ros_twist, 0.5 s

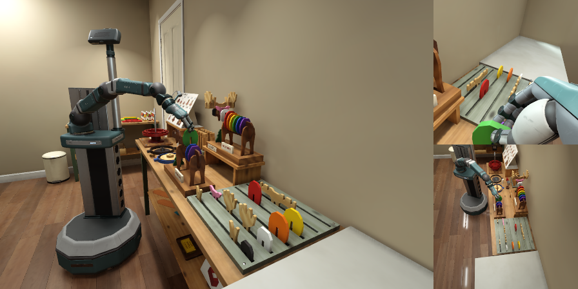R 449 713 1063, -21 44 -87, 90 44 0, 4, tips 15 36 124, 24 55 125, 6 56 125. Base. Camera 1420 781 1254, -96 6 -26, 6 100 3

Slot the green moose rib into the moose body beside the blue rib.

twist: {linear: {x: 0.000, y: 0.000, z: -0.043}, angular: {x: 0.00, y: 0.00, z: 0.00}}
gripper: {position: 0.000}
thumb: {thumb_x: 0.000, thumb_y: 0.000, thumb_z: 0.000}
index: {index_x: 0.000, index_y: 0.000, index_z: 0.000}
middle: {middle_x: 0.000, middle_y: 0.000, middle_z: 0.000}
cmd_vel: {linear: {x: 0.000, y: 0.000}, angular: {z: 0.000}}
